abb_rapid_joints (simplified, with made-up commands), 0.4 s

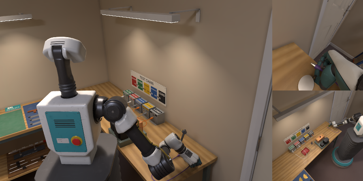R joints -16 35 87 -5 -82 139, 255 -578 18, 26 -18 -95, -57 -82 0, 3, tips 18 34 106, 18 59 108, 7 45 63, -10 42 56, -22 42 51. Torso joints 458. Base. Camera -785 -369 997, 90 10 -41, 8 -99 -6
MoveAbsJ [-16.4,35.1,87.2,-4.9,-82.4,139.2], v10, fine, tool0;
g_MoveTo 2.8;
Set_thumb [17.9,33.9,105.6];
Set_index [18.2,58.7,107.8];
Set_middle [6.6,44.6,62.7];
Set_ring [-10.5,41.9,56.0];
Set_little [-22.0,42.2,50.5];
Set_torso [458.3];
Set_base [0.0,0.0,0.0];

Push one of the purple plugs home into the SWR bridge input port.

MoveAbsJ [-17.5,35.0,89.9,-8.3,-85.5,139.4], v40, fine, tool0;
g_MoveTo 0.0;
Set_thumb [18.9,38.9,103.6];
Set_index [20.2,50.7,103.8];
Set_middle [6.6,43.9,63.3];
Set_ring [-10.5,42.9,56.0];
Set_little [-21.5,41.9,50.8];
Set_base [-0.2,0.0,0.0];
